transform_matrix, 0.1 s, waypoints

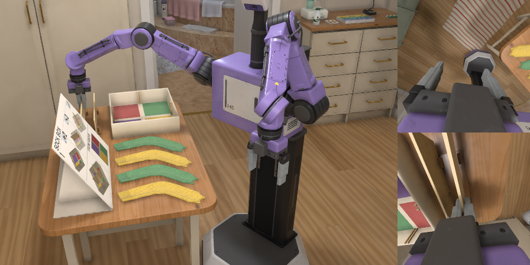R 411 -699 98, 0 0 -100, 84 -54 0, 9. L 412 324 220, 0 0 -100, 0 -100 0, 94. Base. Camera 1264 917 917, -61 -62 -48, -71 71 -1
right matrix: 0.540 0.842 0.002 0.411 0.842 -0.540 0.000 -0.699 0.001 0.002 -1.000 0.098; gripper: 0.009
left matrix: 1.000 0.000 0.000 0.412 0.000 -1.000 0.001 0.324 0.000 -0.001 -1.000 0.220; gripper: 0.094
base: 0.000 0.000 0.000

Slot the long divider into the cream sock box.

right matrix: 0.539 0.842 -0.007 0.411 0.842 -0.539 0.000 -0.699 -0.003 -0.006 -1.000 0.159; gripper: 0.000
left matrix: 1.000 0.000 0.001 0.413 0.000 -1.000 0.000 0.324 0.001 0.000 -1.000 0.219
